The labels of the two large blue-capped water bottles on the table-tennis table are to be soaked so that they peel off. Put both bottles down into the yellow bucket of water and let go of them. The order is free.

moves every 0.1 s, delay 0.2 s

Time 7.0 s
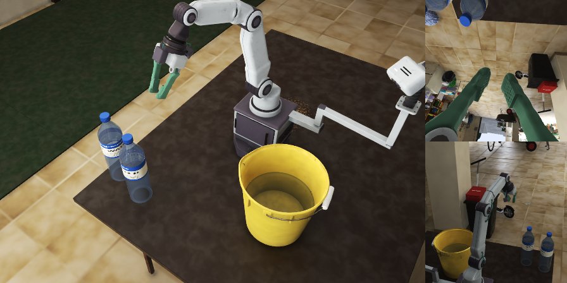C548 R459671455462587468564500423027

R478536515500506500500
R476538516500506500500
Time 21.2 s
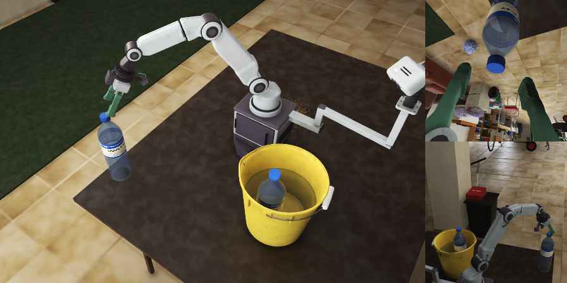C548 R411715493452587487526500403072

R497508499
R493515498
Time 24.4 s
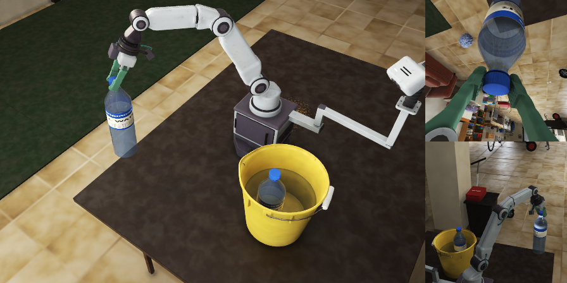C548 R423684485453587484532500405030

R548470486500492500500
R549473485500491500500
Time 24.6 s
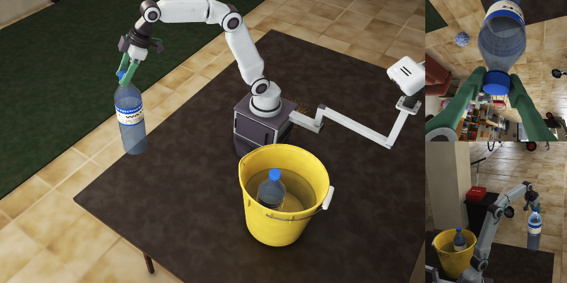C548 R432677482454587482537500407030

R550475485499491500500
R551477485499490500500
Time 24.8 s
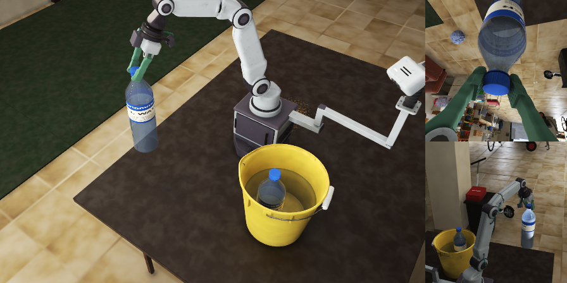C548 R443672479455587479542500409030

R552479484500489501500
R553481484500488500500
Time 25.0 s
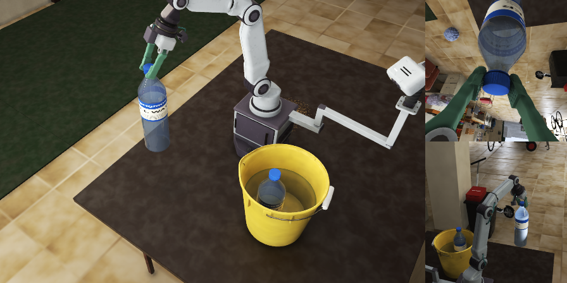C548 R454667476457587476549500413030

R553483484499487500500
R553484484499486500500
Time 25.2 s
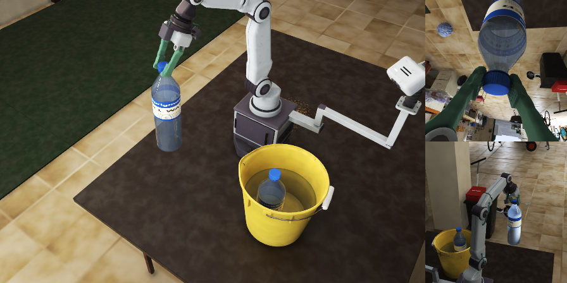C548 R465663472458587473556501417030

R554486484500485500500
R554487484500484500500
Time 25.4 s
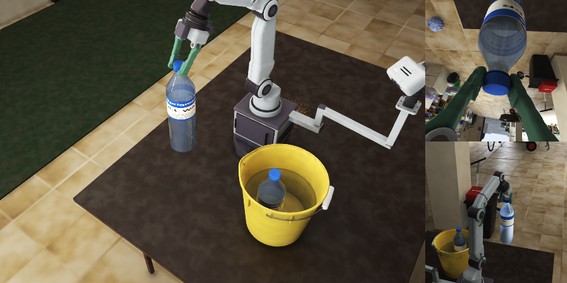C548 R476661468461587468564500423030

R554488483499482500500
R554489483499481500500
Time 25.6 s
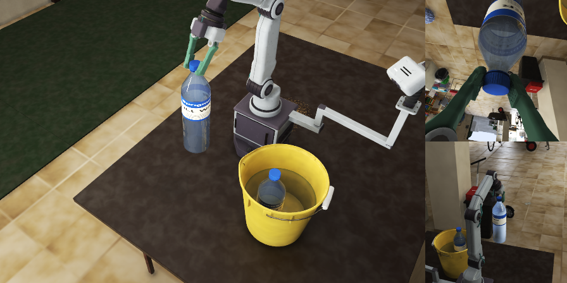C548 R488658465465587465572501430030

R554491484500481499500
R554492484500481499500
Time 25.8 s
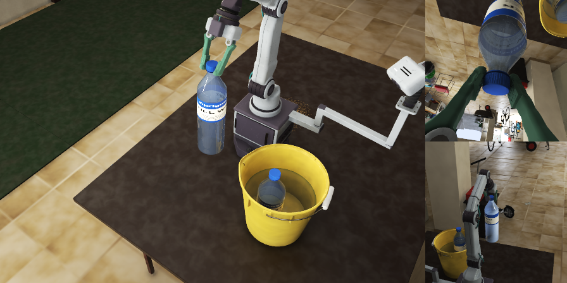C548 R500656461470587460581500441030

R553492484500480500500
R553492484499480500500
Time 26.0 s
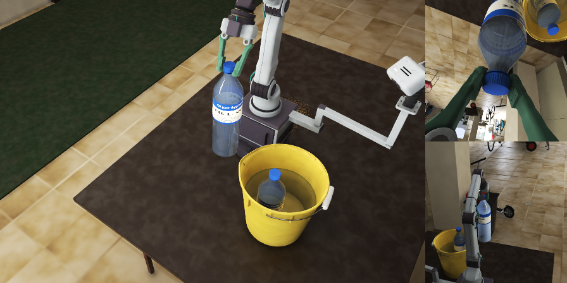C548 R511655458476587456588500453030

R552493484499480500500
R553495484499480499500
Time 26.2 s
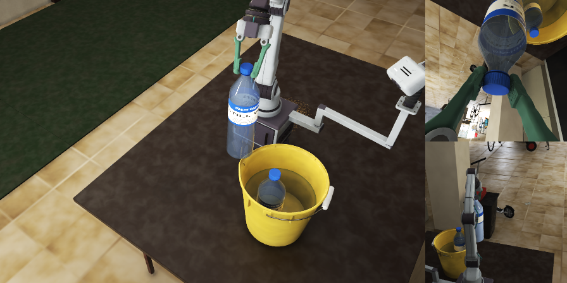C548 R523654454483587454594501466030

R552496484500480499500
R551496485501482499500
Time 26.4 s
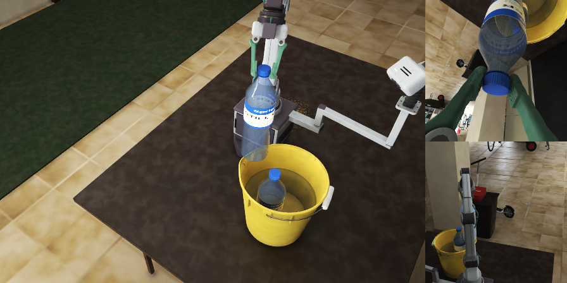C548 R534653451490587451598500480030

R547496487502484500500
R539499489501486500500
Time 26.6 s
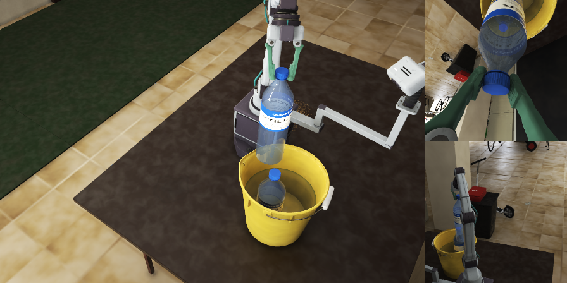C548 R545653447497587451600500494030

R531502491501489500500
R521505493501493500500
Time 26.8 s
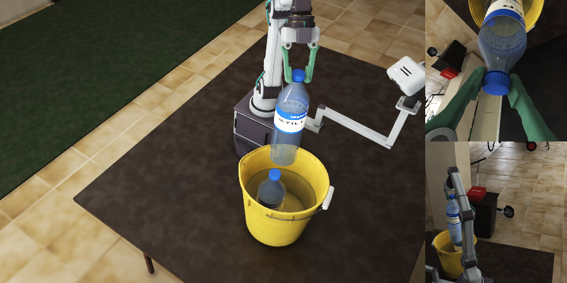C548 R555653445503588452600500506030

R512506496500496500500
R505503499
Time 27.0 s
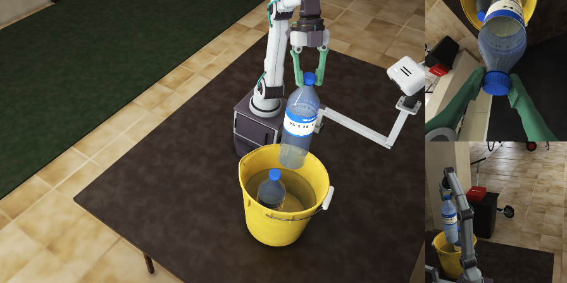C548 R561654443506588453599500513030

hold
hold
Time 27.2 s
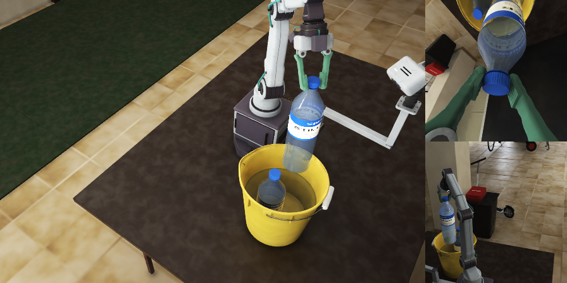C548 R563657442507588453599500515030

hold
R499504500
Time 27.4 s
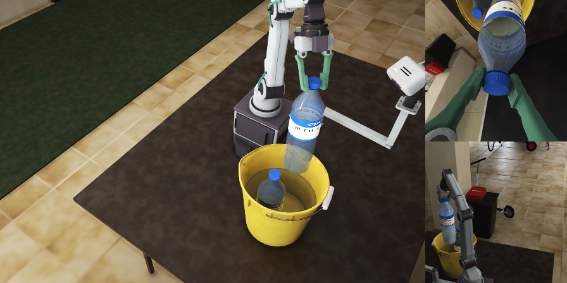C548 R563657442507588453599500515030

R499513500
R500523501
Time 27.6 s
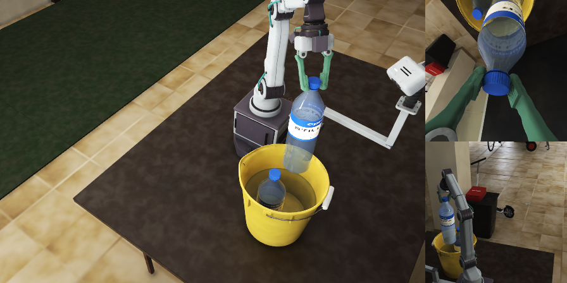C548 R563657442507588453599500515030

R500531501
R500539501
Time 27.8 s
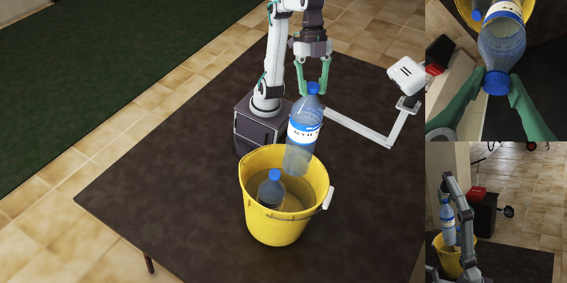C548 R563662442507588453599500515030

R500544501
R500546501
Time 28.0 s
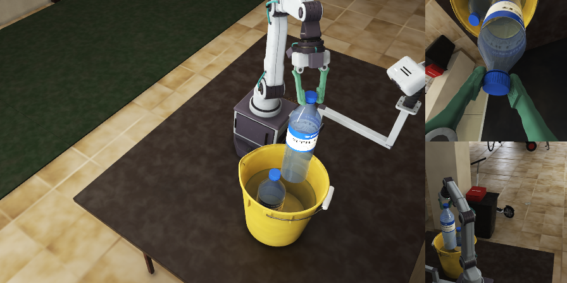C548 R563670442507588453599500515030

R500545501
R500545501
